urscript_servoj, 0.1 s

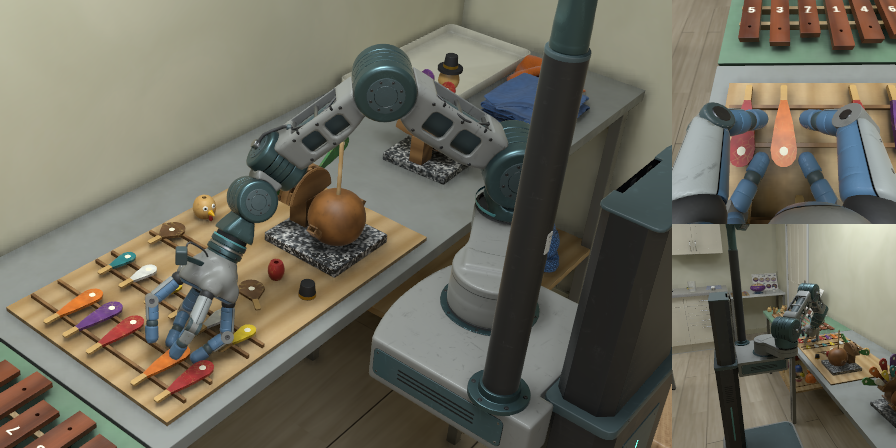R joints 63 -105 51 91 -30 6 99, 422 339 44, -1 67 -74, 71 -52 -47, 58, tips 0 -38 157, 38 0 158, 0 39 157, -39 0 157. Torso joints 585. Base. Camera -515 1151 1114, 51 -66 -56, -76 -64 6
servoj([1.1024, -1.8385, 0.8893, 1.5884, -0.5268, 0.1110, 1.7227])
rq_move(162)
set_thumb([0.000, -0.038, 0.157])
set_index([0.038, 0.000, 0.158])
set_middle([0.000, 0.039, 0.157])
set_ring([-0.039, 0.000, 0.157])
set_torso([0.585])
set_base([0.000, 0.000, 0.0000])

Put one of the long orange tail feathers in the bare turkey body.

servoj([1.1058, -1.8448, 0.8895, 1.5948, -0.5201, 0.1001, 1.7270])
rq_move(176)
set_thumb([0.000, -0.033, 0.157])
set_index([0.032, 0.000, 0.158])
set_middle([0.000, 0.034, 0.157])
set_ring([-0.034, 0.000, 0.157])
